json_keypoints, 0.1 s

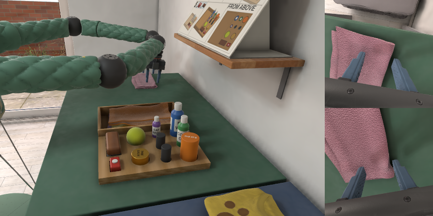R 858 300 35, -11 1 -99, 99 -7 -11, 53. L 870 478 35, -11 0 -99, 99 -7 -11, 53. Base. Camera 587 -893 460, 24 86 -44, 97 -25 4
{"right": {"points": [870.9, 299.8, 154.6, 821.9, 303.0, 39.2, 894.1, 298.0, 31.4]}, "left": {"points": [883.2, 477.9, 154.2, 905.8, 475.6, 30.9, 833.7, 480.7, 39.1]}, "base": [0.0, 0.0, 0.000]}

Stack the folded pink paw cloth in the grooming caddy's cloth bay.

{"right": {"points": [871.4, 300.4, 152.8, 822.8, 303.7, 37.3, 895.0, 298.8, 29.7]}, "left": {"points": [883.2, 478.5, 153.6, 906.3, 476.5, 30.3, 833.6, 481.5, 38.4]}, "base": [0.0, 0.1, 0.000]}
